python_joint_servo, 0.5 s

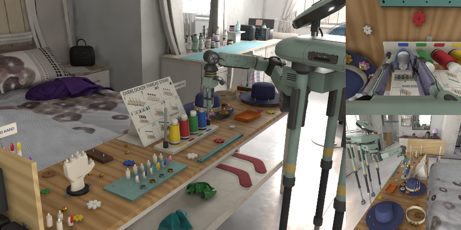R joints 42 102 -76 109 -74 99 -128, 665 110 174, 1 0 -100, -30 95 0, 30. Torso joints 615. Base. Camera -815 1465 786, 76 -57 -32, -60 -80 0
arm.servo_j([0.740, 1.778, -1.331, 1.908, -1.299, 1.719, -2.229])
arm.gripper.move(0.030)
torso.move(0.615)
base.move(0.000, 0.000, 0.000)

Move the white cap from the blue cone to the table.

arm.servo_j([0.836, 1.660, -1.479, 2.157, -1.444, 1.597, -2.117])
arm.gripper.move(0.021)
